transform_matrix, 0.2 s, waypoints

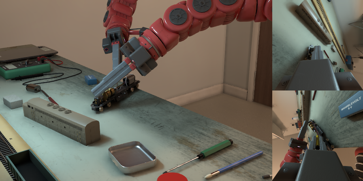R 538 -288 904, 50 75 -43, -41 -23 -88, 10. L 654 -185 899, 79 -22 -57, 43 -45 78, 0. Camera 991 447 1140, -54 -78 -32, -82 58 -3
right matrix: 0.760 -0.410 0.504 0.538 -0.621 -0.229 0.750 -0.288 -0.192 -0.883 -0.429 0.904; gripper: 0.010
left matrix: 0.429 0.435 0.792 0.654 0.866 -0.449 -0.222 -0.185 0.259 0.781 -0.569 0.899; gripper: 0.000

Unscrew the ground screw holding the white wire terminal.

right matrix: 0.760 -0.411 0.504 0.539 -0.621 -0.228 0.750 -0.288 -0.193 -0.883 -0.428 0.902; gripper: 0.001
left matrix: 0.431 0.438 0.789 0.654 0.865 -0.449 -0.223 -0.185 0.257 0.779 -0.573 0.898
